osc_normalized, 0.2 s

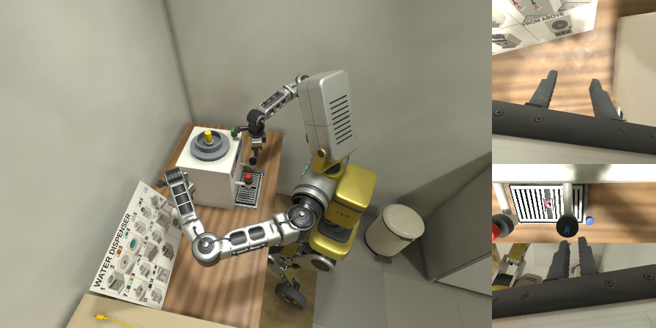R 380 -85 229, -2 -1 -100, 55 -84 0, 15. L 500 300 182, 0 0 -100, 0 -100 0, 50. Base. Camera 7 610 1066, 34 -55 -76, -86 -51 -1

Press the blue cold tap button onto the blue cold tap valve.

[-0.057, -0.033, -0.014, -0.014, 0.023, -0.341, 0.27, 0.000, 0.000, 0.000, 0.000, 0.000, 0.000, 0.09, 0.000, 0.000, 0.000]
